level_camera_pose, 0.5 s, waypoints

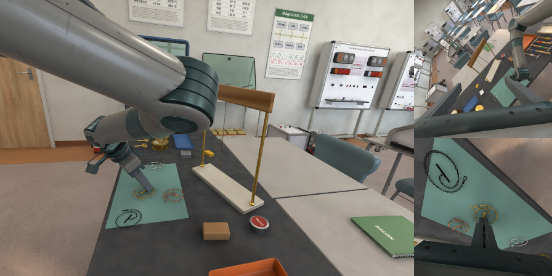R -181 408 606, 36 87 34, -69 1 73, 3. L -373 -105 679, 81 59 5, -26 43 -86, 128. Camera 424, 2 33 94, 100 -7 0
R455602401536587534431501573003 L407474420581559505474543414128

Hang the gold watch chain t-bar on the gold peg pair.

R455598402536587534431500572000 L407474420581559505474544414128
